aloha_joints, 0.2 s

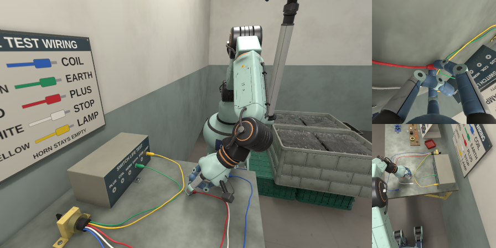R joints -6 36 88 -47 58 124, 539 -96 812, 3 -61 -79, 3 -79 61, 16, tips 0 28 101, 10 2 145, -10 2 145. Torso joints 156. Base. Camera 959 5 1204, -89 -24 -38, -26 97 -2
[-0.104, 0.631, 1.528, -0.827, 1.020, 2.172, 0.11, 0.000, 0.028, 0.101, 0.010, 0.002, 0.145, -0.010, 0.002, 0.145, 0.156, 0.000, 0.000, 0.000]

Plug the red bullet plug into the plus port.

[-0.119, 0.623, 1.524, -0.817, 1.036, 2.171, 0.01, 0.000, 0.028, 0.101, -0.006, -0.002, 0.136, 0.006, -0.002, 0.136, 0.156, 0.000, 0.000, -0.001]
